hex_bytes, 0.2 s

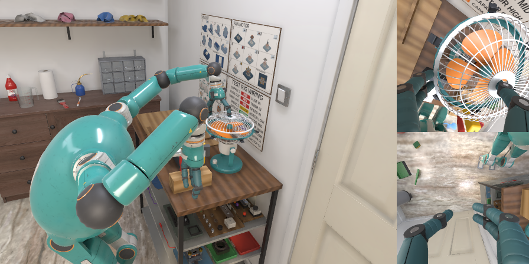R -1 490 631, 1 100 0, -29 1 96, 36, tips 0 -27 145, 12 26 147, -12 26 146. L 124 551 1306, 16 98 -13, 74 -21 -64, 107, tips 0 64 145, 12 -59 147, -12 -60 147. Base. Camera 821, 1 44 90, 100 -3 0

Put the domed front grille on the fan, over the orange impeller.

800800800800800800B7880080080080080080080080080081380284489E81D7F9457800800800800800800800800800800800800
